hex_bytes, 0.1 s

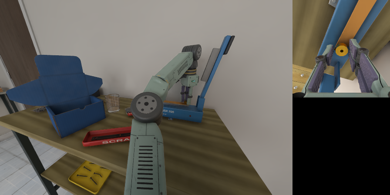R 232 206 519, 8 100 6, -12 -5 99, 34. Base. Camera 1386, 0 35 94, 100 0 0

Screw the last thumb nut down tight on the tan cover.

8027F87FB7FB7FB728DE4800800800
